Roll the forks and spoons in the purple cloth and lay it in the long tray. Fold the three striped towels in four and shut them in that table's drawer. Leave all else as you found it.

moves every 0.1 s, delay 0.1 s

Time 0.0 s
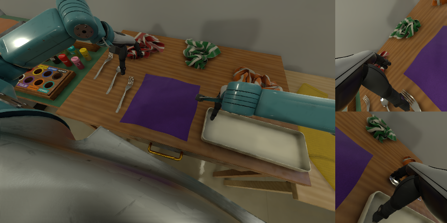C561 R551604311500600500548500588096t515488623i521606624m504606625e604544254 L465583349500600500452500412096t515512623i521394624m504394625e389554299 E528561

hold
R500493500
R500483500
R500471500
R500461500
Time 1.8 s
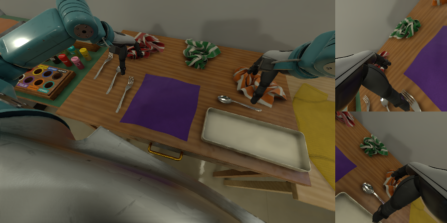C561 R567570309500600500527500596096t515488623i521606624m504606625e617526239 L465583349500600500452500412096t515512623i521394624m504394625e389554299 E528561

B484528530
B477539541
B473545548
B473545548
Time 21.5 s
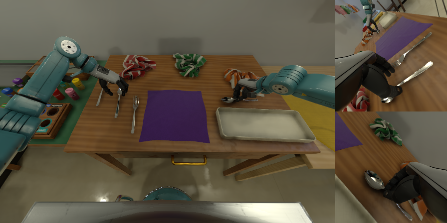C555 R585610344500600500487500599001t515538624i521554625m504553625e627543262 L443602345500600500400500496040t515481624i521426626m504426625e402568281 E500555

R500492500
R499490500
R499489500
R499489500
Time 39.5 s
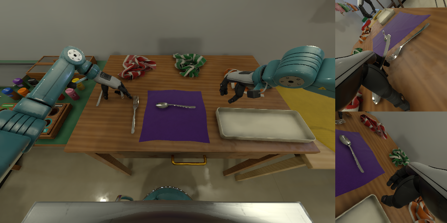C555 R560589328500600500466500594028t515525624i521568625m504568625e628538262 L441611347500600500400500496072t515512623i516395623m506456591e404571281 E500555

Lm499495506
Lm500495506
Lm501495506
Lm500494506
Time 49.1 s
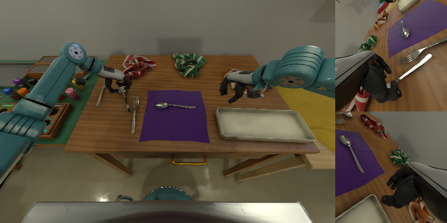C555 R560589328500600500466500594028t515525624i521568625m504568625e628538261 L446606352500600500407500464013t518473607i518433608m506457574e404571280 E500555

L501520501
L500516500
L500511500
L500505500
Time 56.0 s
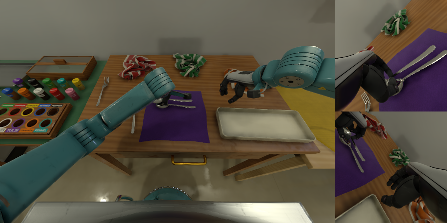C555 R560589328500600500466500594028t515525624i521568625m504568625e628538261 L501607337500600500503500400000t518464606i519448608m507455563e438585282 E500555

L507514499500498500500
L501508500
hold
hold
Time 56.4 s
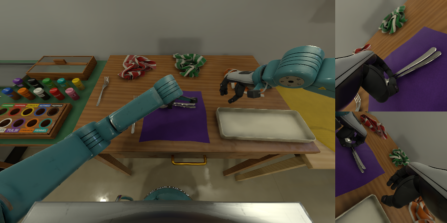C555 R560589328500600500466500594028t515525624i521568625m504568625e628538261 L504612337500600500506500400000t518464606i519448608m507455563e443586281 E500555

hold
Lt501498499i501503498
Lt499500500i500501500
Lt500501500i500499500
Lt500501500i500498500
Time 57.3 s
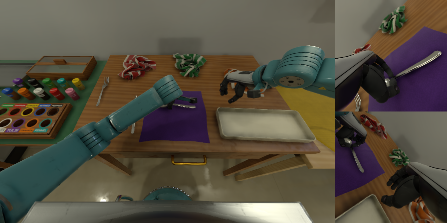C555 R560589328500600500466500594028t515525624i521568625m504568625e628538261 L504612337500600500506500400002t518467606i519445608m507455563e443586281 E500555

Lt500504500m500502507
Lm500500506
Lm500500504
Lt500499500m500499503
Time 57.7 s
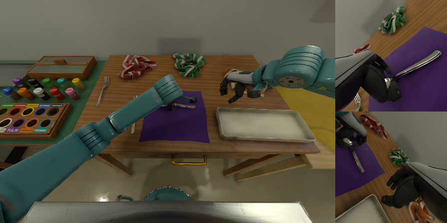C555 R560589328500600500466500594028t515525624i521568625m504568625e628538261 L504612337500600500506500400014t517474606i517433608m507457571e443586281 E500555

hold
hold
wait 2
L500490500
L500481500500501500500
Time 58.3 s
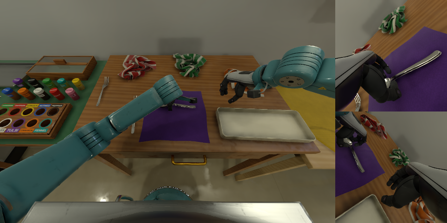C555 R560589328500600500466500594028t515525624i521568625m504568625e628538261 L504612337500600500506500400013t517473606i517433608m507456574e443586281 E500555

L499481500500506500500
L497488499500511500500
L494493499500514500500
L491495498500516500500
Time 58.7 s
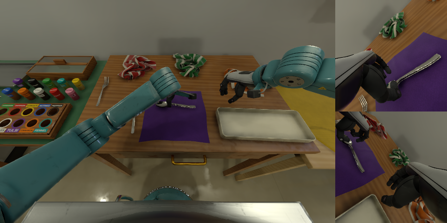C555 R560589328500600500466500594028t515525624i521568625m504568625e628538261 L503605336500600500498500400013t517473606i517433608m507456574e441584283 E500555

L489496497500517500500
L486497497500518499500
L484498496500518499500
L482498496500517500500e470496497
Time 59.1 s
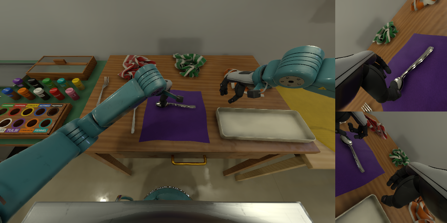C555 R560589328500600500466500594028t515525624i521568625m504568625e628538261 L499603335500600500473500404013t517473606i517433608m507456574e432584282 E500555

L481499495500517500500
L480499495499517500500
L480499495499517500500
L481499496500517500500
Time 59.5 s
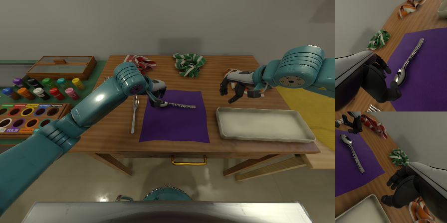C555 R560588328500600500466500594028t515525624i521568625m504568625e628538261 L491602333500600500450500413013t517473606i517433608m507456574e419582280 E500555

L482499496500517499500
L483500496500517500500
L483501495500517500500
L482501495500517500500
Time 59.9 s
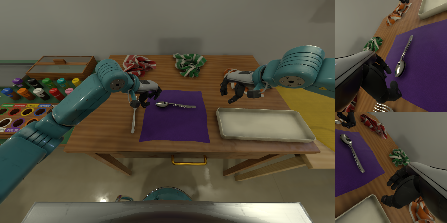C555 R560588328500600500466500594028t515525624i521568625m504568625e628538261 L483602331500600501430500429013t517473606i517433608m507456574e409580277 E500555

L480502495499517500500
L480503495499517500500
L480504494500517500500
L480505494500518500500
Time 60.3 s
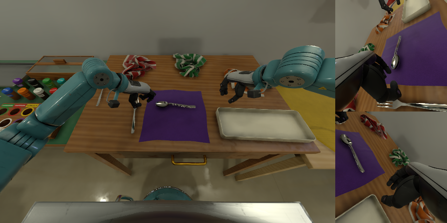C555 R560588328500600500466500594028t515525624i521568625m504568625e628538261 L475603329500600500414500449013t517473606i517433608m507456574e402577274 E500555

L481505494500518500500
L483506495500517500500
L486508496499517500500
L490510497499517500500
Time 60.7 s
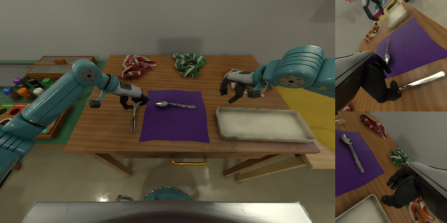C555 R560588328500600500466500594028t515525624i521568625m504568625e628538261 L467605327500600501404500472013t517473606i517433608m507456574e397575272 E500555

L494513498500514500500
L497517499500511501500
L499520500500506501500
L500518500500502500500
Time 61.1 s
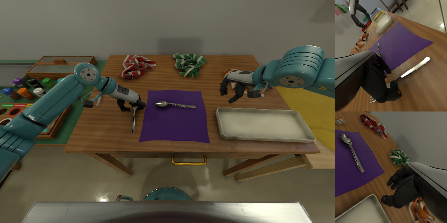C555 R560588328500600500466500594028t515525624i521568625m504568625e628538261 L464611326500600500400500493013t517473606i517433608m507456574e397575272 E500555

L500512500
hold
hold
hold
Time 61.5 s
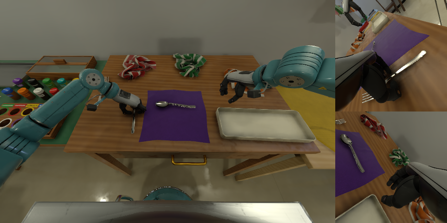C555 R560588328500600500466500594028t515525624i521568625m504568625e628538261 L464616326500600500400500495013t517473606i517433608m507456574e398577271 E500555

Lt501495500i501505500
hold
Lt500496500i501506500
Li501505500
Li500505500
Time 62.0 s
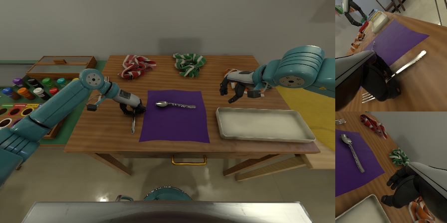C555 R560588328500600500466500594028t515525624i521568625m504568625e628538261 L464616326500600500400500495007t518468606i518438608m507456574e398577271 E500555

Lt500498500i500506500
Lt500497500i500506500
Lt500496500i501506499
hold
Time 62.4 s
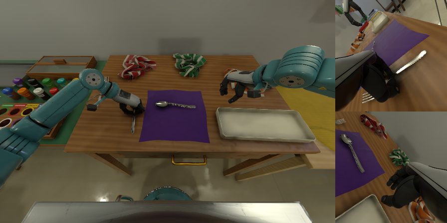C555 R560588328500600500466500594028t515525624i521568625m504568625e628538261 L464616326500600500400500495001t518466606i519445609m507456574e398577271 E500555

Lt500501499i500501499
Lt501498498i501503498m500500499
Lt501496497i501505497m500500497
Lt501495497
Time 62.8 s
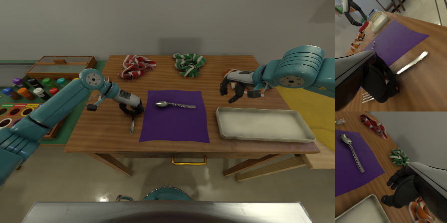C555 R560588328500600500466500594028t515525624i521568625m504568625e628538261 L464616326500600500400500495000t518465606i519447608m507456573e398577271 E500555

Lt500495498i501506497m500500497
Lt500495498m500500497
Lm500500497
Lm500500497
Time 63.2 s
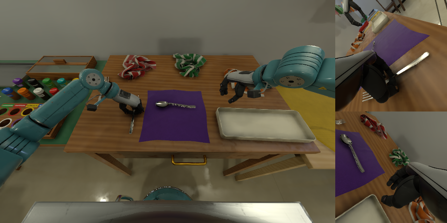C555 R560588328500600500466500594028t515525624i521568625m504568625e628538261 L464616326500600500400500494000t518465606i519448608m507456569e398577271 E500555

L500499500
L500496500m500500497
L500493500
L500491500m500500497
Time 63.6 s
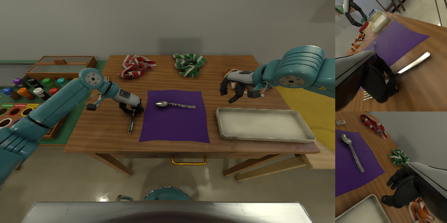C555 R560588328500600500466500594028t515525624i521568625m504568625e628538261 L464615326500600500400500495000t518465606i519448608m507456566e398577271 E500555

L500490500
L500489500t501497499i500502499m500499499
L500489500m500500501
L500489500
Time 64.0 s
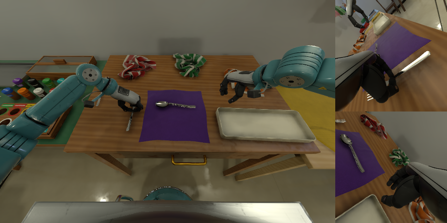C555 R560588328500600500466500594028t515525624i521568625m504568625e628538261 L464610326500600500400500495000t517464606i519449607m507456564e398576272 E500555

L500489500m500500503
L500489500
L500490500
L500493500
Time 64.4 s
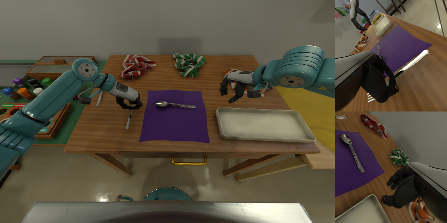C555 R560588328500600500466500594028t515525624i521568625m504568625e628538261 L464606326500600500400500494000t518464606i519449608m507456566e397574273 E500555

L500496500
hold
hold
hold
L503499501500497500500
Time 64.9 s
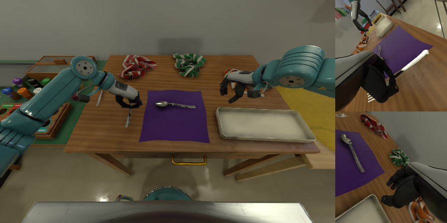C555 R560588328500600500466500594028t515525624i521568625m504568625e628538261 L464604326500600500400500494000t518464606i519449608m507456567e397573274 E500555

L507498502500494500500
L511497503500491500500
L513497504500488500500
L514496505500486500500
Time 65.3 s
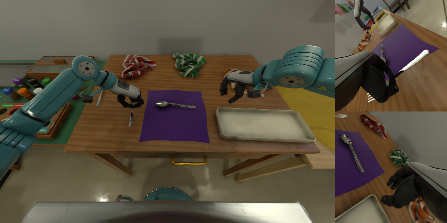C555 R560588328500600500466500594028t515525624i521568625m504568625e628538261 L467604326500600500401500487000t518464606i519449608m507456567e398574274 E500555

L515497505500486500500
L515497505501486500500
L514497505500486500500
L514498504500486500500
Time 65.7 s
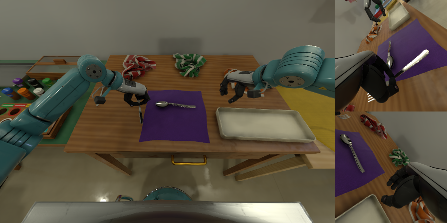C555 R560588328500600500466500594028t515525624i521568625m504568625e628538261 L473602329500600500406500467000t518464606i519449608m507456567e401575275 E500555

L514498504500486500500
L514499504500486500500
L514499504501486500500
L513500504501486500500
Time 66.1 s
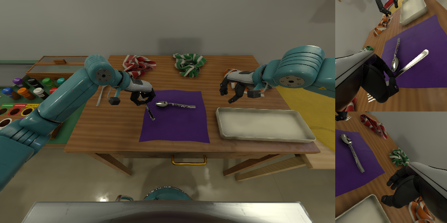C555 R560588328500600500466500594028t515525624i521568625m504568625e628538261 L479602330500600500415500448000t518464606i519449608m507456567e405576277 E500555

L512500504500487500500
L512500504500487500500
L512500504500486500500
L512500504500486500500
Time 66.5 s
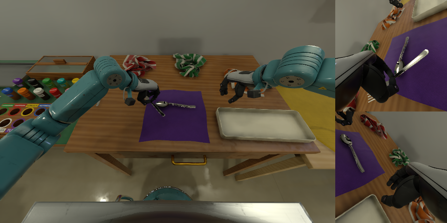C555 R560588328500600500466500594028t515525624i521568625m504568625e628538261 L484602332500600500427500432000t518464606i519449608m507456567e410578279 E500555

L511501504500486500500
L511501504500486500500
L511501504500486500500
L511500504501487500500
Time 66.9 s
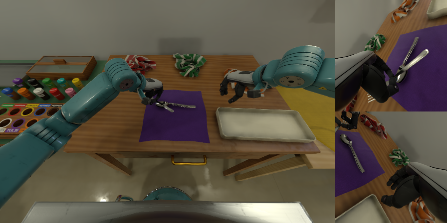C555 R560588328500600500466500594028t515525624i521568625m504568625e628538261 L489602334500600500442500418000t518464606i519449608m507456567e416580280 E500555

L511500503501487500500
L512501503500486500500
L512501503500486501500
L512501503500486501500
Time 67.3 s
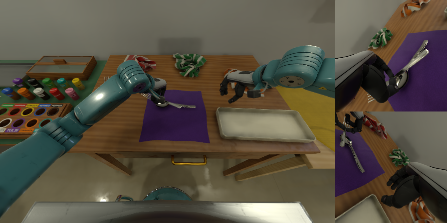C555 R560588328500600500466500594028t515525624i521568625m504568625e628538261 L494602335501600500460500408000t518464606i519449608m507456567e424582282 E500555

L512501502500486500500
L513501502500486500500e519499504
L514501502500487500500
L514502501500487500500
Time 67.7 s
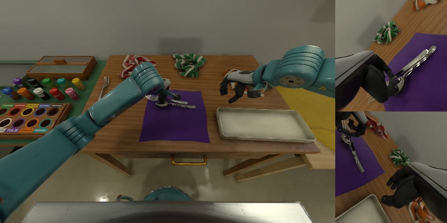C555 R560588328500600500466500594028t515525624i521568625m504568625e628538261 L499603336500600500479500402000t518464606i519449608m507456567e432582284 E500555

L515503500500487501500
L518509500501488504500
L520514500501490506500
L513515500500494505500
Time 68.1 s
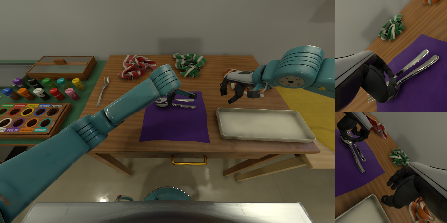C555 R560589328500600500466500594028t515525624i521568625m504568625e628538262 L505605337498600500498500400000t518464606i519449608m507456567e443582285 E500555

L505512500500498503500
L500507500
hold
hold
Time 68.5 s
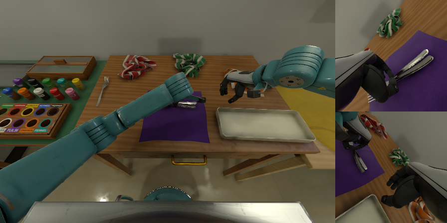C555 R560589328500600500466500594028t515525624i521568625m504568625e628538261 L509610337493600500504500400000t518464606i519449608m507456567e448582284 E500555

hold
L500501500500500501500
L500502500500500503500
L501502500500500504500
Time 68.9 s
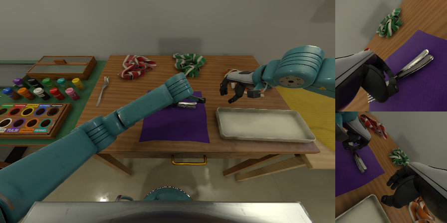C555 R560589328500600500466500594028t515525624i521568625m504568625e628538261 L508610337492600500504500400000t518464606i519449608m507456567e448582284 E500555

L501502500500500504500
L500501500
hold
hold
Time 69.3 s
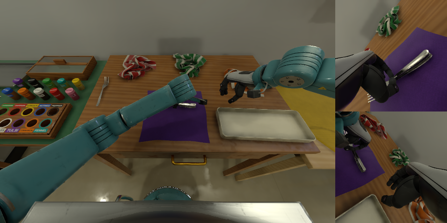C555 R560589328500600500466500594028t515525624i521568625m504568625e628538261 L508611337488599500504500400000t518464606i519449608m507456567e450582284 E500555

Lt501498499i500501499
Lt499500500i500501500
Lt500501500i500499500
Lt500502500i500498500
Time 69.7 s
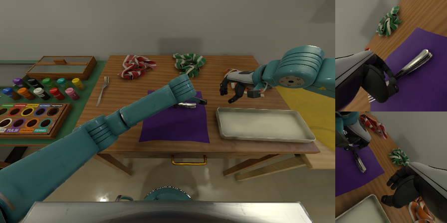C555 R560589328500600500466500594028t515525624i521568625m504568625e628538261 L508611337488599500504500400000t517464606i519448608m507456567e450582284 E500555

Lt500503500i499497500
Lt500504500i499497500
Lt500508501i499489500m500500502
Lt500508501i499488500m500501505
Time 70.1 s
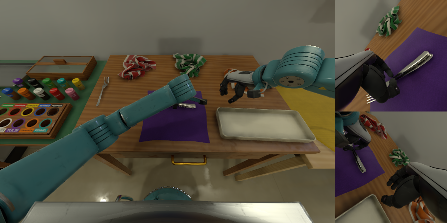C555 R560589328500600500466500594028t515525624i521568625m504568625e628538261 L508611337488599500504500400003t517468606i519445608m507456567e450582284 E500555

Lt500504500
Lm499500505
Lt500499500
hold
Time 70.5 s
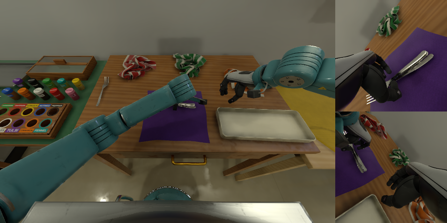C555 R560589328500600500466500594028t515525624i521568625m504568625e628538261 L508611337488599500504500400014t518473606i518434608m506456573e450581284 E500555

Lm500500501
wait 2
L500493497
L499485494
L495479495500503499500
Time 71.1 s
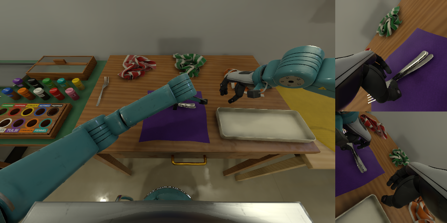C555 R560589328500600500466500594028t515525624i521568625m504568625e628538261 L508609336488599500503500400013t518473606i518433608m506456574e450581284 E500555

L491478497500506499500
L485483500499510499500e477494506
L479490503499514498500e465492506
L473495505499516498500e455492504
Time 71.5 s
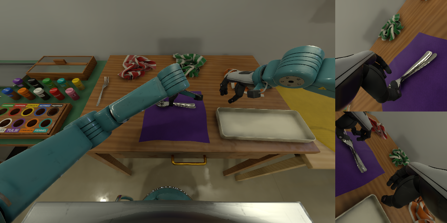C555 R560589328500600500466500594028t515525624i521568625m504568625e628538262 L504601335489599501492500400013t518473606i518433608m506456574e444580286 E500555

L468497505499517498500e454494499
L464497506498517497500e453496494
L461497507498517497500e455497490
L458498508499516498500e458500486
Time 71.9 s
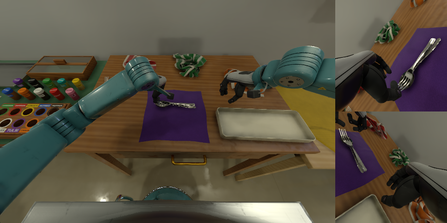C555 R560589328499600500466500594028t515525624i521568625m504568625e628538261 L490599338493600501468499405013t518473606i518433608m506456574e425577286 E500555

R500500500 L457499509499516498500e460498484
L457499510498517497500
L457499510498517497500
L459499510499516497500
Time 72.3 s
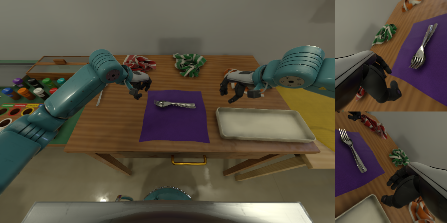C555 R560589328500600500466500594028t515525624i521568625m504568625e628538261 L472599341497600501446499416013t518473606i518433608m506456574e408575280 E500555

L461499510500516498500
L463500510501517499500
L464500511501517500500
L463501512502516500500
